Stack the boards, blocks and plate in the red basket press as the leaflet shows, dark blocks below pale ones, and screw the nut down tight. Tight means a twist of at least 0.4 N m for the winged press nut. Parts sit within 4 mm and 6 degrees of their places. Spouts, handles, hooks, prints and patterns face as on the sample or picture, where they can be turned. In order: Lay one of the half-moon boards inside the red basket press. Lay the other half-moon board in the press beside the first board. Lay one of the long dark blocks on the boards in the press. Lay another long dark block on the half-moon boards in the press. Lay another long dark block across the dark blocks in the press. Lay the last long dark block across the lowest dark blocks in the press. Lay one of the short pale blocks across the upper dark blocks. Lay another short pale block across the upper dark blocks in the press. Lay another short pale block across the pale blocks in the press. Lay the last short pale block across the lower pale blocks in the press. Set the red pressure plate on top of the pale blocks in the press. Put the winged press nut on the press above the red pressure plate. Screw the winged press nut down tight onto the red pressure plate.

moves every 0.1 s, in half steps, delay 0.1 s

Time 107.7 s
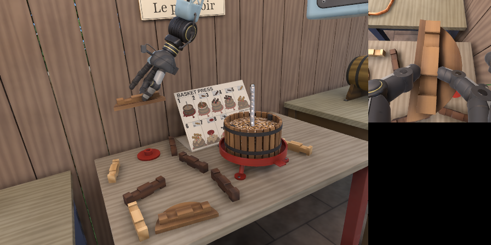C520 R456549469440577478462496592023t500474676i530594676m500520676r470595676e544392461

hold
hold
R500496500
R506488501
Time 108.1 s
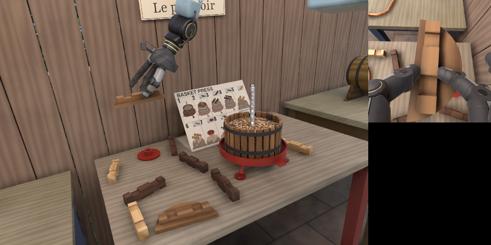C520 R456547469440577478462497592023t500474676i530594676m500520676r470595676e544391461

R518482504
R539478515
R558478522502500496500
R571482524507500481500
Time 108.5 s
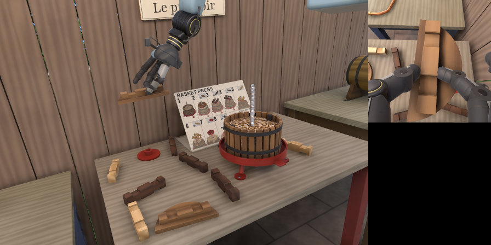C520 R464544472440577479462496592023t500474676i530594676m500520676r470595676e548386460

R574484526513500469500
R561486521516500463500
R547490519515500465500
R539494517512500466500e432472426
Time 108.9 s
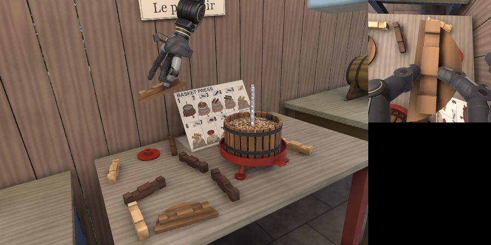C520 R477541477460591487462496592023t500474676i530594676m500520676r470595676e539376446

R538498514512500466500e435482432
R543498517516500463500e431488428
R550498520518500460500t500534483m500464484e422496423
R556502526519500458500e416508423
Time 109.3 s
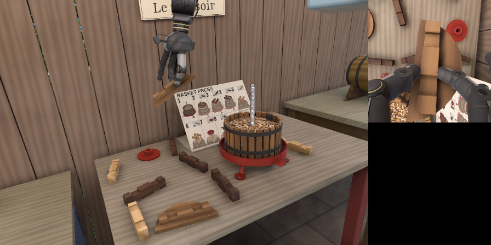C520 R488541481484599497461497592023t500474676i530594676m500520676r470595676e526373432

R567508531518500460500e412524425
R575512533517500461500e415536433
R585516535514500471500e442534465
R591522538509498482500e477528502
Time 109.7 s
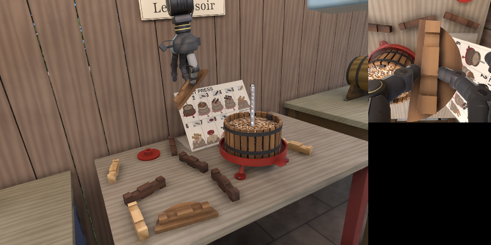C520 R504544488509599507461497592023t500474676i530594676m500521676r470595676e511378422

R590528535502498496500e515518541
R582530529496498507500e548506566
R572526522495498515500e569498577
R556520512493498519500e580494577
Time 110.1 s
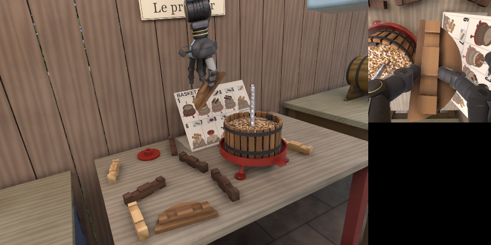C520 R523551495504600506459496591023t500474676i530594676m500521676r470595676e520381434

R543516508491498518500e586492574
R539516506491498518500e592496572
R539516506492500521500e593500568
R538516505491500522500e595504565
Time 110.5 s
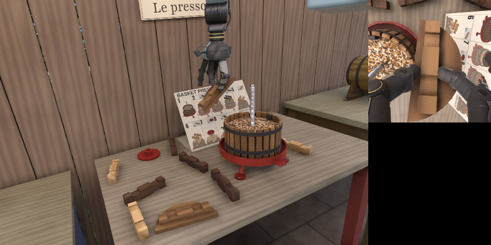C520 R531555496490600500459496591023t500474676i530594676m500521676r470595676e538380449

R538516501489498522500e599510562
R537516498488498523500e597514557
R535514497489500526500e590518553
R536516495489500528500e583526550
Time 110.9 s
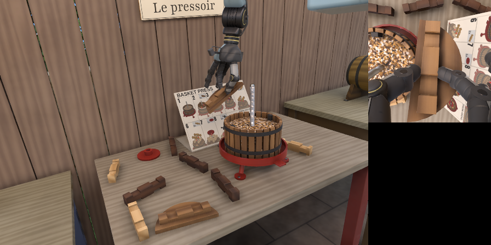C520 R538558496476597493458496591023t500474676i530594676m500521676r470595676e557383461

R544524488483498534500e586544556
R556532481478496545500e588568566
R565540472479498548500e600582569
R565546459481500542500e609588563
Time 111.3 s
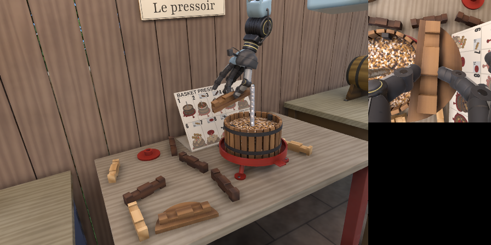C520 R548564492450584480457497590023t500474676i530594676m500521676r470595676e575395474

R552544454487500527500
R536536460
R518526473
R509516482500500500500
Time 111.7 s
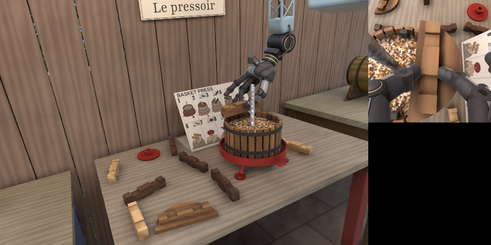C520 R556572484441577475457496590023t500474676i530594676m500521676r470595676e588406480

R504508491
Rm500464485
hold
hold
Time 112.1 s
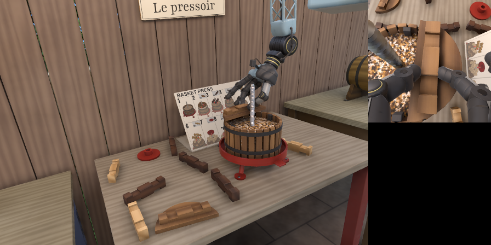C520 R557574483441577475457496590021t500479674i530594676m500523678r470595676e589407481

R508502493498500504500t500528486m500460480
R515508487495502506500t500524488m500462482
R518512486494502508500t500523489m500464483
R514514489494502508500t500522490m500465484
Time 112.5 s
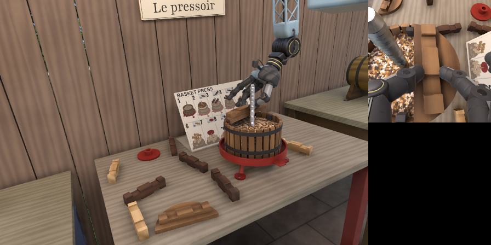C520 R560575481437573473458498591021t500480674i530594676m500524679r470595676e593410482

R508516493495502506500t500521491m500466485
R503518499m500467485
R500518500t500520491
R498522499
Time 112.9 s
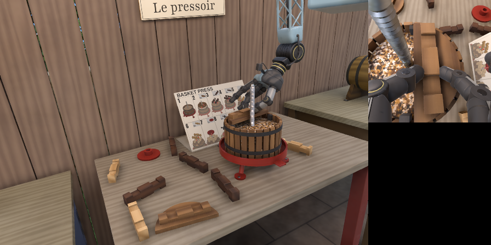C520 R561578480435571472459498591021t500480674i530594676m500524678r470595676e596415484

R497528501t500519492m500464482
R497534501t500523491m500459479
R497540501t500524490m500457477
R497546501t500519493m500466485
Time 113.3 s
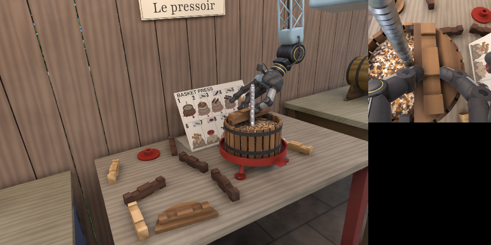C520 R561578480434570471459498591021t500480673i530594676m500524677r470595676e596416484

Rt500506498m500488496
R498502504500500500500t500499500m500500501
hold
R496504503
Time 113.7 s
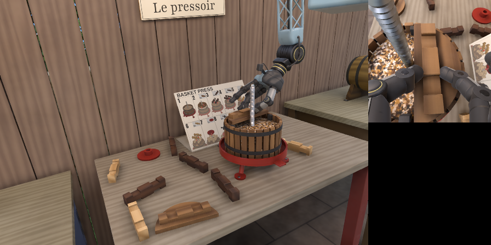C520 R560578481434569471458499591025t500477673i530594676m500525678r470595676e597416484

hold
hold
Rt500503500m500498500
R500502500
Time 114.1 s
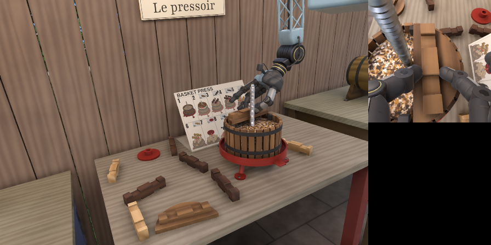C520 R561578481434569471459498591025t500477673i530594676m500525678r470595676e597416484

R500500500m500498500
Rt500499502i500523486m500495499r500521488
R499500502t500509498i500526484m500478492r500525484
R496500503t500519492i500514492m500463482r500513491
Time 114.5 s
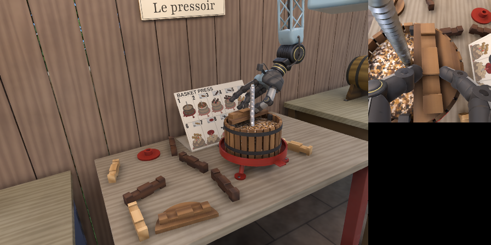C520 R561577481434569471459499591023t500477675i530612667m500524678r470611668e597415484

R496500503t500525489i500495504m500458478r500498501
Rt500520492i500492505m500468485r500492505
Rt500518493i500492505m500471487r500492505
Ri500492505m500470486r500492505
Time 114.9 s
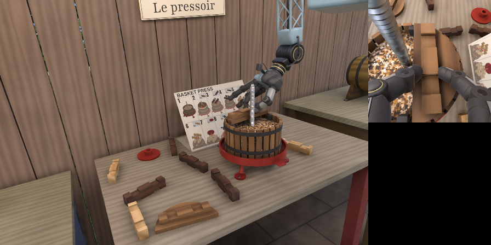C520 R560577481434570471459499591021t500477674i530608669m500522678r470608669e597415484

R500496500t500519492i500492505m500469486r500492505
R500490500i500492504m500468485r500492504
R500486500t500520492i500494503r500492504
R500484500t500521491i500495502m500467484r500494503
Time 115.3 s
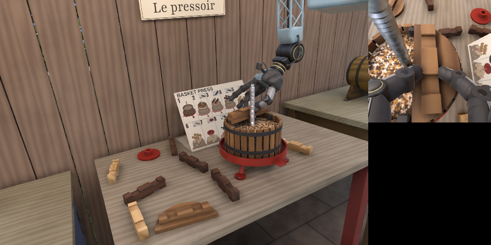C520 R560575481434570471459498591021t500477674i530598675m500522677r470597675e597414483

R500488500i500496502m500466484
Rt500524489m500462481
Rt500526488m500460479
hold
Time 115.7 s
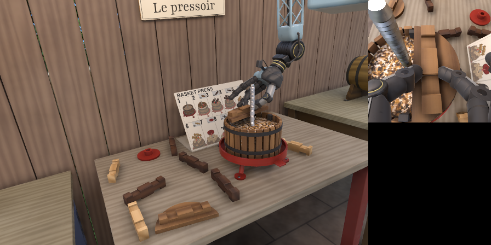C520 R560574481434570471459499591021t500478674i530594677m500522677r470595676e596412483

hold
R501502498498502504500
R503506495496506507500
R503508495496510509500
R502510496496510509500
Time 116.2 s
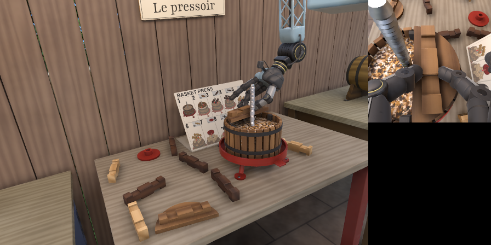C520 R560576480430566473463499593021t500478674i530594677m500522677r470595676e600415484

R502506496497506505500
hold
hold
R500500500
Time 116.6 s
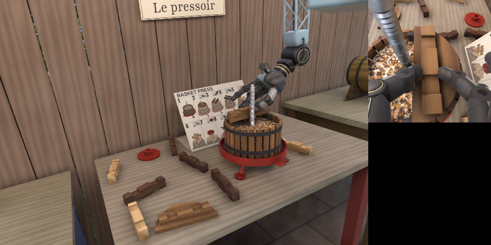C520 R561576480428564474465499594021t500478674i530594677m500522677r470595676e603417484

hold
R500506500
R500512500502500501500e496512504
R500518500e499518506
R500520500
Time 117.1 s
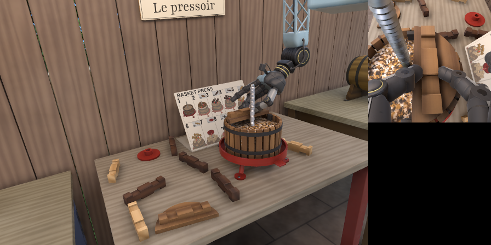C520 R561578480428564474465498594021t500478674i530594677m500522677r470595676e602420485

R501512498
R501504498
hold
hold
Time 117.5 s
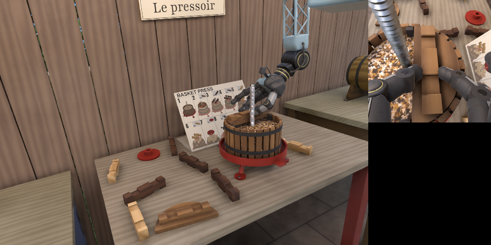C520 R561580480428564474465498594021t500478674i530594677m500522677r470595676e603421485

R500508500
R500516500
R498518499
R500514500t500520491m500469486
